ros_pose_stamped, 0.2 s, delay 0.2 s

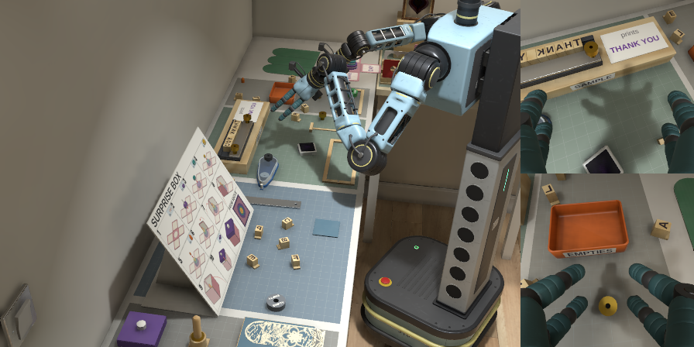R 585 -33 66, 62 24 -75, 37 -93 0, 41, tips 19 -29 131, 19 29 131, -19 29 131, -19 -29 131. L 471 292 151, 64 9 -77, 14 -99 0, 112, tips 19 66 131, 19 -66 131, -19 -66 131, -19 66 131. Base. Camera -644 1845 1208, 51 -64 -57, -79 -62 0
right_pose: {position: {x: 0.5854, y: -0.0332, z: 0.0657}, orientation: {x: -0.919, y: -0.175, z: -0.348, w: 0.065}}
right_gripper: {position: 0.0411}
right_thumb: {thumb_x: 0.0186, thumb_y: -0.0287, thumb_z: 0.1308}
right_index: {index_x: 0.0186, index_y: 0.0286, index_z: 0.1312}
right_middle: {middle_x: -0.0186, middle_y: 0.0286, middle_z: 0.1312}
right_ring: {ring_x: -0.0186, ring_y: -0.0286, ring_z: 0.1309}
left_pose: {position: {x: 0.4710, y: 0.2918, z: 0.1515}, orientation: {x: -0.937, y: -0.067, z: -0.341, w: 0.022}}
left_gripper: {position: 0.1117}
left_thumb: {thumb_x: 0.0186, thumb_y: 0.0661, thumb_z: 0.1311}
left_index: {index_x: 0.0186, index_y: -0.0661, index_z: 0.1310}
left_middle: {middle_x: -0.0186, middle_y: -0.0661, middle_z: 0.1310}
left_ring: {ring_x: -0.0186, ring_y: 0.0661, ring_z: 0.1310}
base: {forward: 0.0000, left: 0.0000, turn_left: 0.000}

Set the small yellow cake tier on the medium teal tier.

right_pose: {position: {x: 0.5854, y: -0.0347, z: 0.0530}, orientation: {x: -0.919, y: -0.175, z: -0.348, w: 0.065}}
right_thumb: {thumb_x: 0.0186, thumb_y: -0.0292, thumb_z: 0.1307}
right_index: {index_x: 0.0186, index_y: 0.0284, index_z: 0.1317}
right_middle: {middle_x: -0.0186, middle_y: 0.0289, middle_z: 0.1305}
right_ring: {ring_x: -0.0186, ring_y: -0.0291, ring_z: 0.1309}
left_pose: {position: {x: 0.4712, y: 0.2920, z: 0.1514}, orientation: {x: -0.937, y: -0.067, z: -0.341, w: 0.022}}
